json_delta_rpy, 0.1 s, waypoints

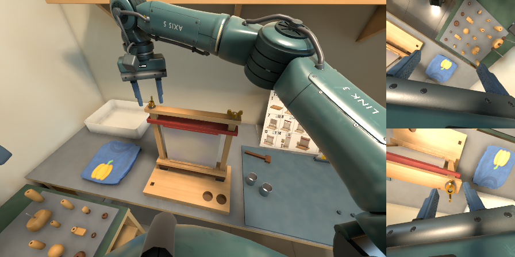R 516 46 382, 0 0 -100, -11 99 0, 49. L 290 300 440, 0 0 -100, 0 100 0, 110. Base. Camera 112 -14 607, 74 -13 -66, -17 -99 0

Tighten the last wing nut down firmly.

{"right": {"position": {"x": -0.8, "y": 0.6, "z": -0.5}, "rotation": {"roll": 0.0, "pitch": -0.1, "yaw": -0.3}, "grip": 0.06}, "left": {"position": {"x": 0.0, "y": 0.1, "z": 0.5}}, "base": {"forward": -0.2, "left": -0.2, "turn_left": 0.0}}
